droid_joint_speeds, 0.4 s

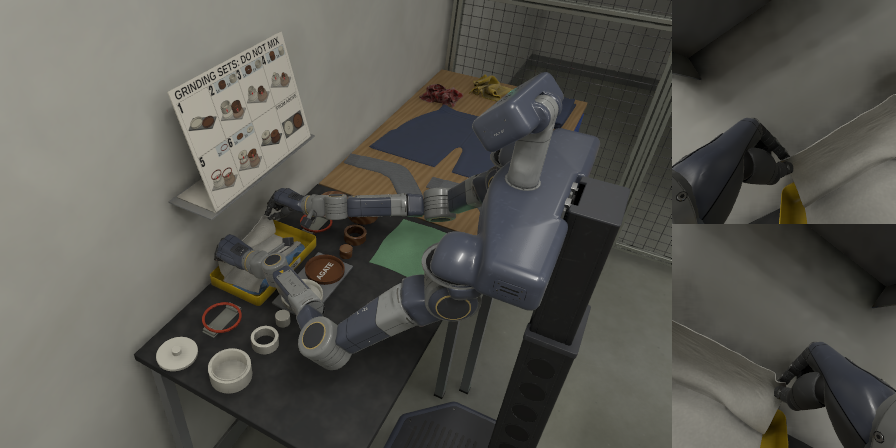R joints 20 48 -61 56 -24 -23 74, 758 -112 102, 62 12 -77, 78 0 63, 0, tips 14 40 125, 17 52 126, 6 45 63, -10 43 56, -22 42 51. L joints 23 55 -77 55 -26 -23 93, 759 101 102, 62 -18 -76, -77 0 -63, 0, tips 13 -40 125, 17 -52 126, 7 -45 63, -10 -43 56, -22 -42 51. Torso joints 604. Base. Camera -92 982 1170, 38 -68 -63, -87 -49 1

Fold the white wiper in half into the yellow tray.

[0.07, -0.08, -0.06, 0.12, 0.04, -0.06, -0.06, 1.00, 0.000, 0.000, 0.000, 0.000, 0.000, 0.000, 0.000, 0.000, 0.000, 0.000, 0.000, 0.000, 0.000, 0.000, 0.000, 0.10, -0.02, -0.14, 0.14, 0.05, -0.08, 0.02, 1.00, 0.000, 0.000, 0.000, 0.000, 0.000, 0.000, 0.000, 0.000, 0.000, 0.000, 0.000, 0.000, 0.000, 0.000, 0.000, -0.001, 0.000, 0.000, 0.000]
